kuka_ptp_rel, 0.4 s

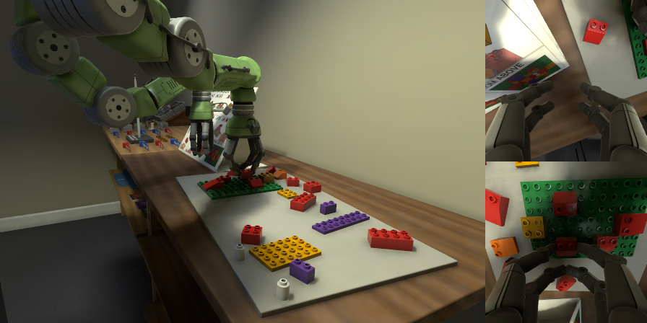R joints -44 41 20 29 145 109 7, 504 205 794, 0 0 -100, -100 -2 0, 25, tips 18 -20 146, 18 21 146, -18 4 140, -18 -6 141. L joints 26 -7 41 83 110 160 148, 434 368 825, 0 0 -100, -45 -89 0, 39, tips 18 28 146, 18 -27 147, -18 -27 146, -18 28 147. Torso joints 671. Base. Camera 174 -596 1018, 37 90 -23, 93 -38 0

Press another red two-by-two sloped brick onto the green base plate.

R: PTP_REL {A1 0.10, A2 -0.05, A3 -0.53, A4 0.06, A5 0.36, A6 -0.73, A7 0.26}
R: GRIP(10.1)
L: GRIP(38.8)
